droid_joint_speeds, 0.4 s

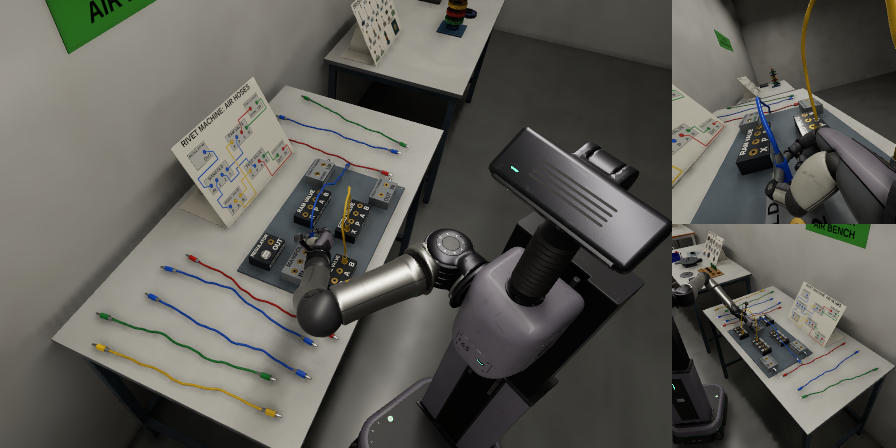R joints 89 6 -47 115 101 15 83, 137 -568 78, 7 -88 -47, -100 -6 -3, 2, tips 15 28 90, 15 48 92, 6 38 52, -8 37 46. Torso joints 831. Base. Camera 606 153 1118, -40 -51 -76, -81 58 4

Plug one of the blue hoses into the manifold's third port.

[-0.05, 0.02, 0.02, -0.04, 0.00, 0.00, 0.03, 1.00, 0.000, 0.000, 0.000, 0.000, 0.000, 0.000, 0.000, 0.000, 0.000, 0.000, 0.000, 0.000, 0.000, 0.000, 0.000, 0.000]
